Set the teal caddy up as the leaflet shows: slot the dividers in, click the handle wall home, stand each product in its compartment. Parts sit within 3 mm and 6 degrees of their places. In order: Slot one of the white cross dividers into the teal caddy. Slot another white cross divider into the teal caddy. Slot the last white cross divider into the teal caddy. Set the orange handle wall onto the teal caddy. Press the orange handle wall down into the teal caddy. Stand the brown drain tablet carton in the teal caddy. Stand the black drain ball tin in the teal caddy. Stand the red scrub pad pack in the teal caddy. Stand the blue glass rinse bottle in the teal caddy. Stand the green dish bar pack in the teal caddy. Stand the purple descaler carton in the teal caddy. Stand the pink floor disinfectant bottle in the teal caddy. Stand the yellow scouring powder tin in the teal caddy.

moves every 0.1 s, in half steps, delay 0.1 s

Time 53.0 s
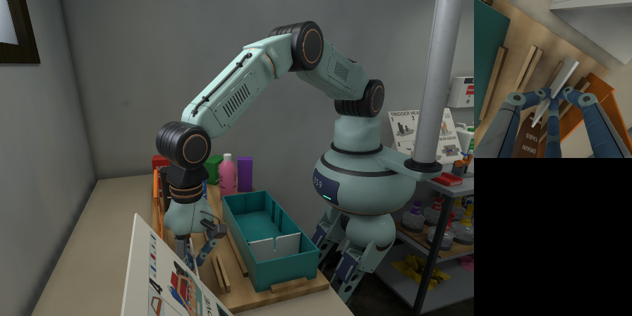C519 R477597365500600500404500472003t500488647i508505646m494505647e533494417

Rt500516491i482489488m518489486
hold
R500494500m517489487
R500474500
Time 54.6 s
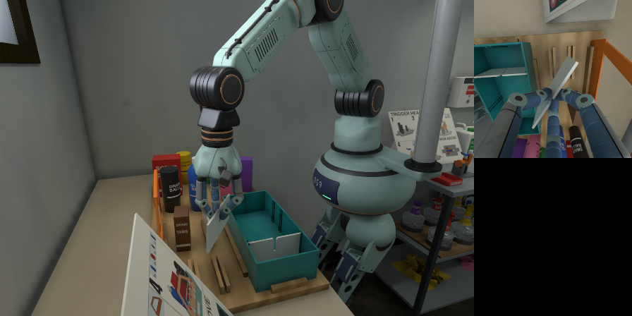C519 R491573375497600499405498532000t500490646i506504645m495504646e545468427

R527486531500536500500
R527490531500536500500
R528494533500534500500
R527494535498536499500
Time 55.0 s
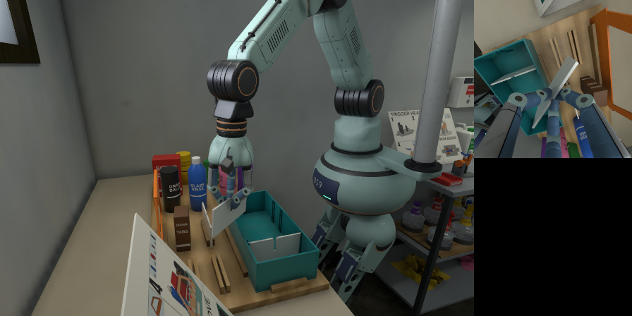C519 R498571382496600499418498557000t500490646i506504645m495504646e550460432

R527496535498536501500m516490488
R529500537499536502500
R529502537500536500500
R529504537498536499500
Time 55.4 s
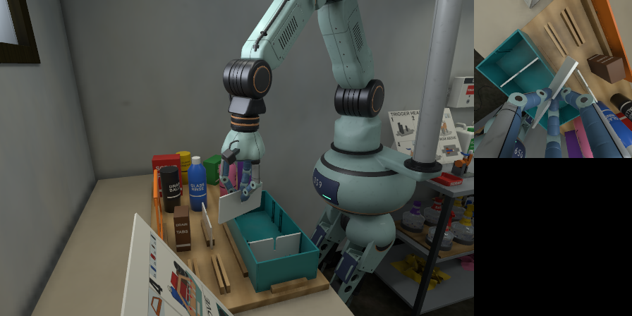C519 R504571390495600499437498577000t500490646i506504645m495504646e555454437

R530508542498536499500
R531512542498536499500
R533514543498534501500
R529514537499526502500
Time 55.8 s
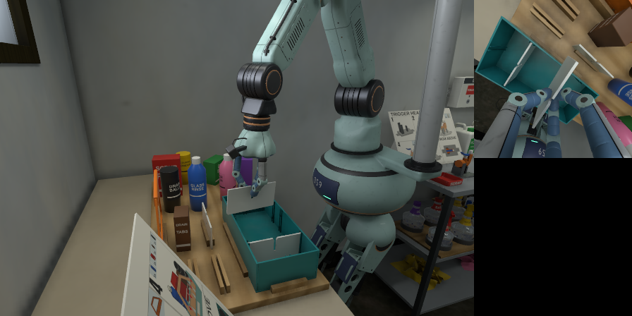C519 R510573399494600498460500592000t500490646i506504645m495504646e558450442

R521514529500518500500
R512508516501510498500
hold
hold
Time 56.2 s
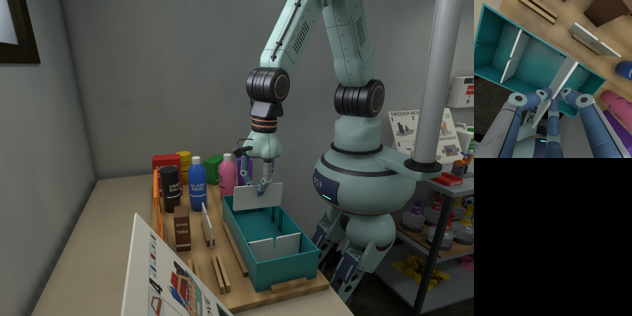C519 R514575405494600498472500596000t500490646i506504645m495504646e560448445

hold
hold
hold
hold
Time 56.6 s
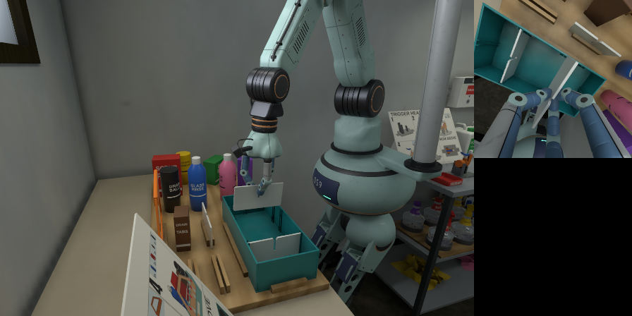C519 R514575405494600498471500596000t500490646i506504645m495504646e560448445

R500508500499500502500
R501516498499502502500
R504518499
R506516502
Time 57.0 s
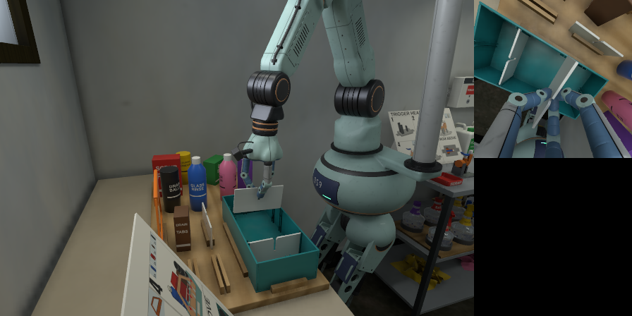C519 R514577404493600498472500596000t500490646i506504645m495504646e560449444

R506516502
R504518501
R499522502499500498500
R496528501498500493500
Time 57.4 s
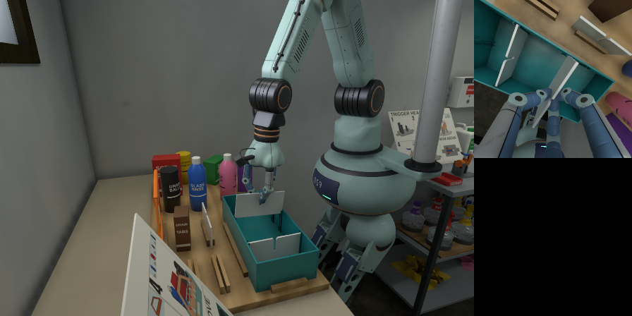C519 R515581405494600498472500596000t500490646i506504645m495504646e558450442

R494532500498500493500
R496538501498500493500
R498544501t500516491m517489487
R499548502
